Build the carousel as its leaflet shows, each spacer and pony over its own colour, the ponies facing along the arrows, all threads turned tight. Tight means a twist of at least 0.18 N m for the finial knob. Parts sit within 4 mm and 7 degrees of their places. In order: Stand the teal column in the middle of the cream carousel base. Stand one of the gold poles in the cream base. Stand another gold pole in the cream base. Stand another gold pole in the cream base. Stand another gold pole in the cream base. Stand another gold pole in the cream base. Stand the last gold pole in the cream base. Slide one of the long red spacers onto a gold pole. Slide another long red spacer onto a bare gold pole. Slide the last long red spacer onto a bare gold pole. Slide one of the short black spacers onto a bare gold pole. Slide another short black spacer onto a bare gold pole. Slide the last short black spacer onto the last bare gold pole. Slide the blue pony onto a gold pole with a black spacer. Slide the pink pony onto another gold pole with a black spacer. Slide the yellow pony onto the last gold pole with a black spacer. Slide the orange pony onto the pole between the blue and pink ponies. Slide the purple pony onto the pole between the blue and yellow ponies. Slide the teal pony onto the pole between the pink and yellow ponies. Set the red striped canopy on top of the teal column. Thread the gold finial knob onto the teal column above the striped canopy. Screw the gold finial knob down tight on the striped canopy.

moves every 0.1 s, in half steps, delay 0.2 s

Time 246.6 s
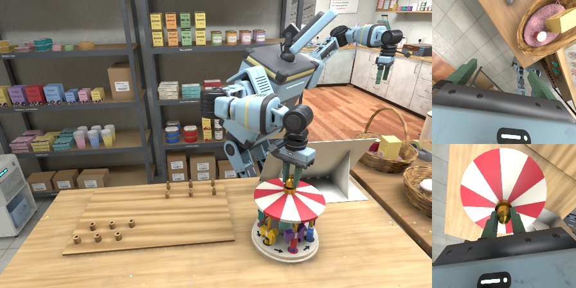C526 R557627431501600500445500584027e496576478 L713593613499600500432499427110e678541681

R500500497500590503500
R500500497500570503500
R500500497498540501500
hold
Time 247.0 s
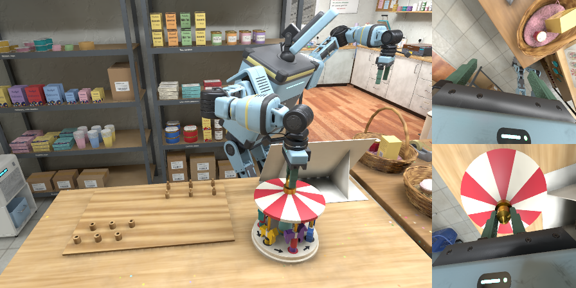C526 R557627431500600500512500599027e496575478 L713593613499600500432499427110e678541681

hold
hold
R500502497500500500510
hold
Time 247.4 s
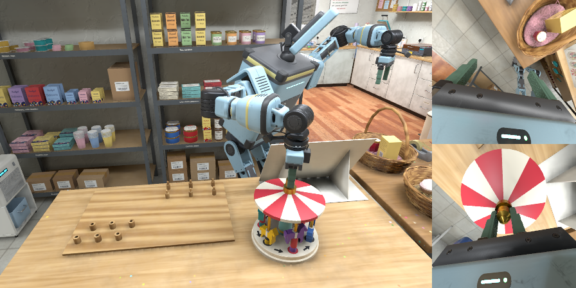C526 R557627431500600500524500597027e497575478 L713593613499600500432499427110e678541681

hold
hold
R498498501498488501500
R498498501500470500500
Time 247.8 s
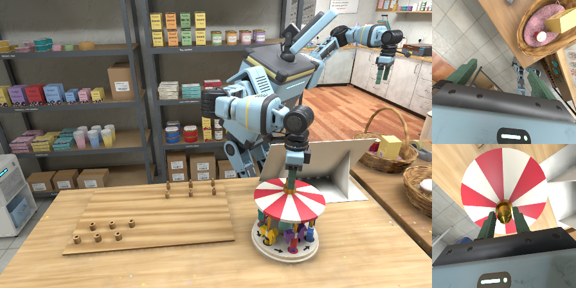C526 R557627430500600501524499597037e497575478 L714593613499600500432499427110e678541681

R500500500500444500500
R500502500500416500500e499506498
R500500500500400500500
R500500500502396499500
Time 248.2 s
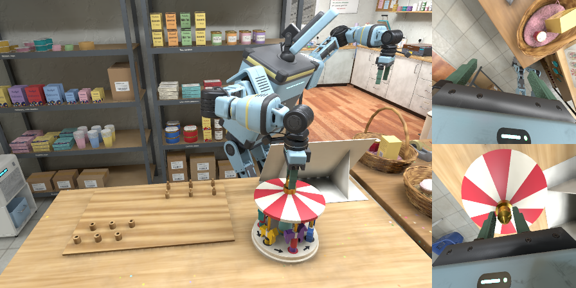C526 R557627430500600500501500600037e496575478 L714593613499600500432499427110e678541681

R500500500502394499500
R500500500500394500500
R500500500500394500500e500506497
R500500500501394502500
